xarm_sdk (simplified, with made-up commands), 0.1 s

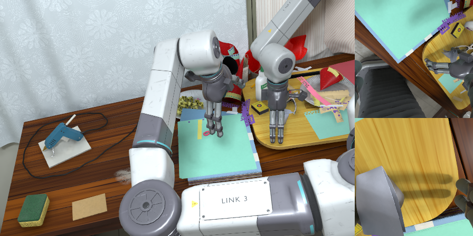R 447 -187 59, 0 0 -100, -40 92 0, 107, tips 0 -63 146, 12 62 147, -12 61 147. L 488 13 258, 0 -37 -93, 0 -93 37, 126, tips 0 75 145, 12 -74 147, -12 -74 147. Camera 24 723 917, 53 -58 -62, -80 -58 -14
right.set_servo_cartesian([446.6, -186.9, 58.6, -179.9, 0.1, -156.5])
right.set_gripper_position(724)
right.move_thumb(0.0, -63.0, 145.7)
right.move_index(11.5, 61.5, 147.1)
right.move_middle(-11.5, 61.5, 146.7)
left.set_servo_cartesian([488.3, 12.9, 257.7, 158.2, 0.1, 0.0])
left.set_gripper_position(850)
left.move_thumb(0.0, 75.1, 145.4)
left.move_index(11.5, -74.1, 146.5)
left.move_middle(-11.5, -74.1, 146.5)

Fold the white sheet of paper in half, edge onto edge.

right.set_servo_cartesian([444.5, -182.2, 60.1, -179.9, 0.0, -156.5])
right.set_gripper_position(728)
right.move_thumb(0.0, -63.2, 145.7)
right.move_index(11.5, 62.0, 147.0)
right.move_middle(-11.5, 62.0, 146.6)
left.set_servo_cartesian([488.8, 12.7, 257.3, 158.2, 0.1, 0.0])
